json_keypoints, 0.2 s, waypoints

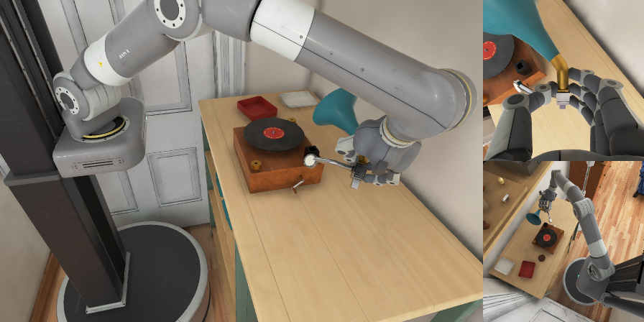R 664 -295 140, 20 54 -82, 83 -54 -15, 18, tips 0 -22 175, 30 15 177, 0 20 177, -30 21 177. Base. Camera 282 -742 550, 17 77 -62, 98 -21 1
{"arm": {"points": [640.6, -359.5, 237.8, 648.4, -284.5, 142.5, 680.2, -305.1, 136.6], "thumb": [0.0, -21.8, 174.7], "index": [30.3, 14.7, 177.1], "middle": [0.0, 19.8, 177.2], "ring": [-30.3, 21.1, 177.3]}, "base": [0.0, 0.0, 0.000]}

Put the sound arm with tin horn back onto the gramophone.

{"arm": {"points": [626.4, -350.0, 242.2, 637.7, -264.3, 158.2, 658.6, -274.2, 154.2], "thumb": [0.0, 6.4, 160.7], "index": [30.3, 1.6, 171.1], "middle": [0.0, 3.6, 171.3], "ring": [-30.3, 4.5, 171.4]}}
